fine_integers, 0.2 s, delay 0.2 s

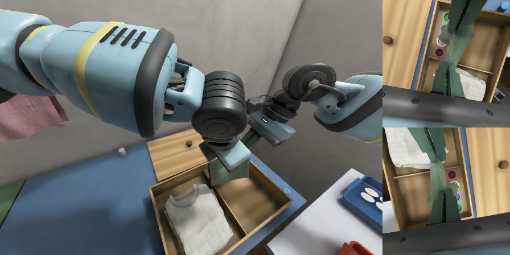R 472 -148 204, -3 40 -91, 86 47 18, 2. L 437 -85 204, 32 -22 -92, -86 -48 -18, 3. Base. Head 0 38. Camera 215 0 481, 79 0 -61, 0 -100 0
47157,-14848,20410,-14135,-24919,-5040,241,43731,-8499,20381,26078,-15872,6129,304,0,0,0,6,6614

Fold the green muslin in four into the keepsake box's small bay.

47167,-14811,20410,-14146,-24931,-5004,0,43736,-8436,20394,26046,-15899,6155,545,-1,0,-354,8,6628
